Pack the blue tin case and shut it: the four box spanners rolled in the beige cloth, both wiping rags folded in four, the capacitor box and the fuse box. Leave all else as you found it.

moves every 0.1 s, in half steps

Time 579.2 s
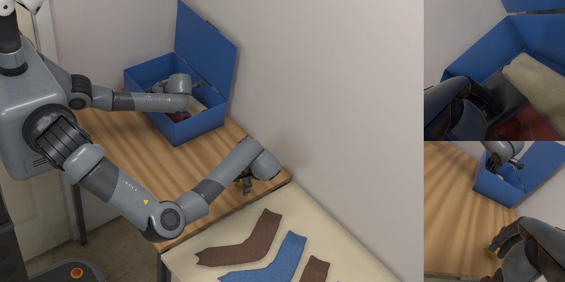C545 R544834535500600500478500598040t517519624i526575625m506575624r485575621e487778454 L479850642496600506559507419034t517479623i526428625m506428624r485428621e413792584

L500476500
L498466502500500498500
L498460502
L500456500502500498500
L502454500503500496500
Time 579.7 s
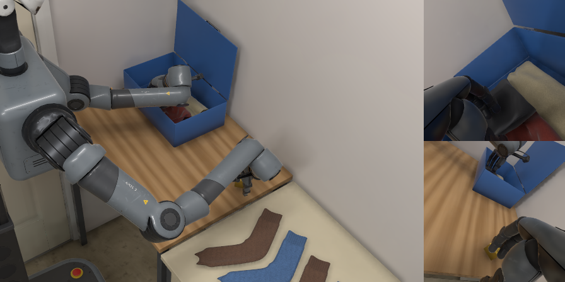C545 R544834535500600500478500598040t517519624i526575625m506575624r485575621e487778454 L479841642498600507559507419034t517479623i526428625m506428624r485428621e411793584

L502454502505502497500
L499456504507506495500
L499456504507508495500
L501456504509508495500
L502466502507506495500
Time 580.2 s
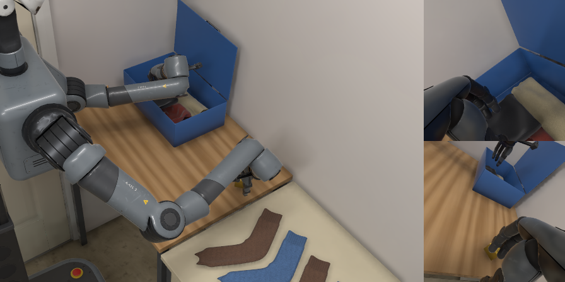C545 R544834535500600500478500598040t517519624i526575625m506575624r485575621e487778454 L480828643503599513555509417034t517479623i526428625m506428624r485428621e408795584

L502476500505504497500
L502484500
L500494500502502500500
hold
hold
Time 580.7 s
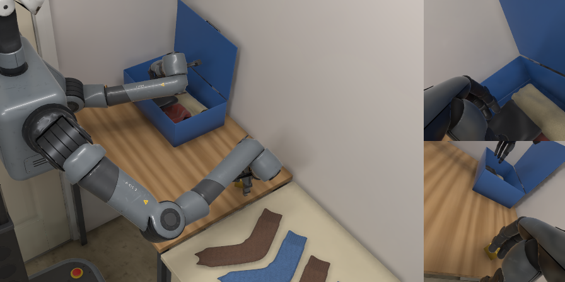C545 R544834535500600500478500598040t517519624i526575625m506575624r485575621e487778454 L480825643505599515553511416034t517479623i526428625m506428624r485428621e407796585

L495480505501510494500
L492458509504520491500
L490448510506524489500
L490452508506522491500
L495470505503514494500
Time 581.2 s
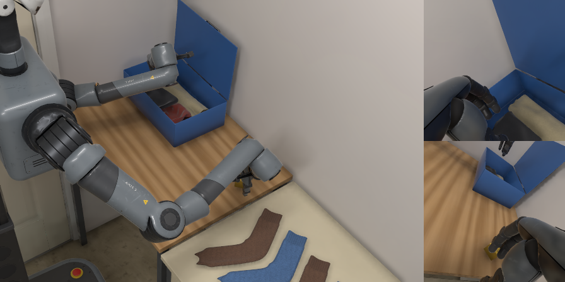C545 R544833535500600500478500598040t517519624i526575625m506575624r485575621e487778454 L478815645514597517539510409034t517479623i526428625m506428624r485428621e400799586

hold
hold
hold
L498500500
L496502499498502500500
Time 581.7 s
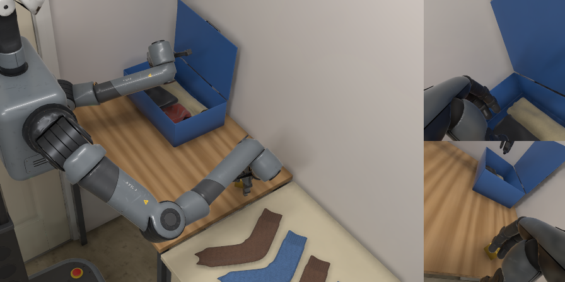C545 R544834535500600500478500598040t517519624i526575625m506575624r485575621e487778454 L479814645516597517537510408034t517479623i526428625m506428624r485428621e399799586

L492504497495510503500
L487508494491522505500
L481512491487532506500
L473510489485542505500
L468506486485552503500e451518487
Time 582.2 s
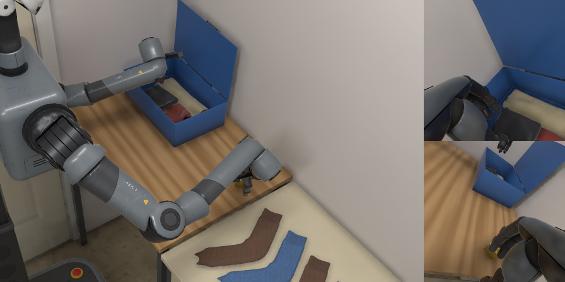C545 R544834535500600500478500598040t517519624i526575625m506575624r485575621e487778454 L474816643514599504514502401034t517479623i526428625m506428624r485428621e392802586

L460500485489558504500e447520480
L456490482495562503500e441518479
L452482483504564501500e436516481
L452474483510564500500e435512478
L452468483514562499500e439510477
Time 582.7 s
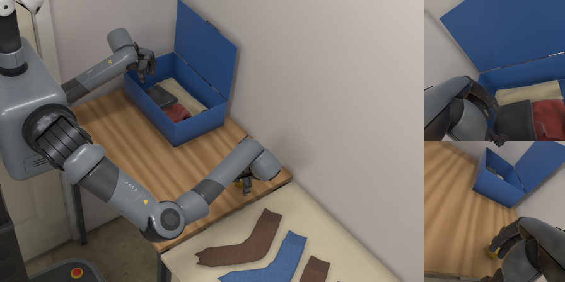C545 R544834535500600500478500598040t517519624i526575625m506575624r485575621e487778454 L462813638510599496456501410034t517479623i526428625m506428624r485428621e375807580

L454464486519554497500e445506478
L460466487521546498500e451504481
L468468488519538497500e460500485
L477476492514528499500e472500487
L485484495510516500500e483500493
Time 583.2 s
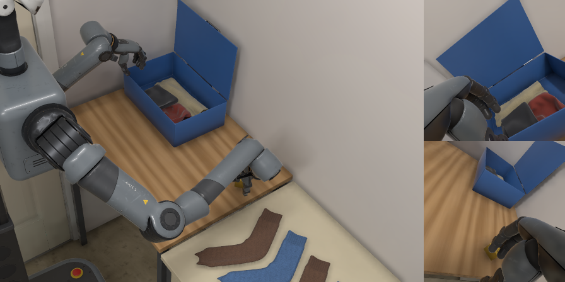C545 R544833535500600500478500598040t517519624i526575625m506575624r485575621e487778454 L452804635513599509425516436034t517479623i526428625m506428624r485428621e363808575

Le492500497
L498498500500502500500
L500500500
hold
hold
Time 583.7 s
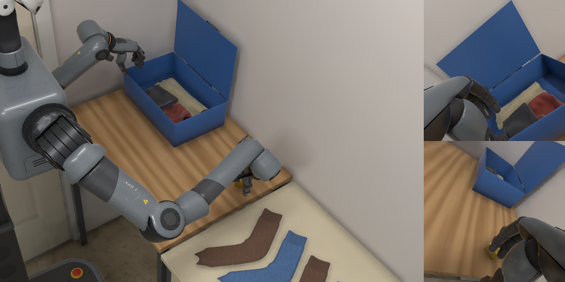C545 R544834535500600500478500598040t517519624i526575625m506575624r485575621e487778454 L451804635514598510423517439034t517479623i526428625m506428624r485428621e362808575

B505500500
B515500500
B522500500
B519500500
hold
